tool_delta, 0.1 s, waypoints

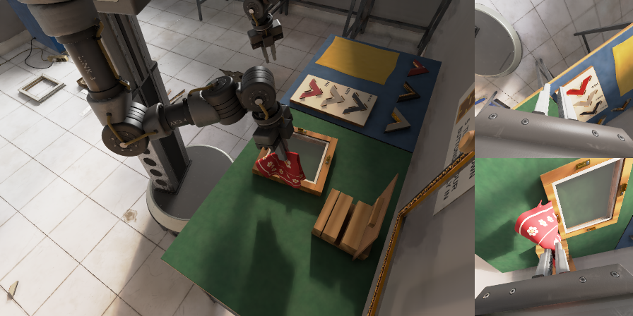R 94 567 418, 33 94 -14, 49 -5 87, 7. L 94 589 876, 24 97 5, 95 -25 19, 16. Base. Camera 741, -4 81 58, 100 5 0

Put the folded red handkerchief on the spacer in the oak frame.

R495547507502500496497 L501500500501500501500 B500500500
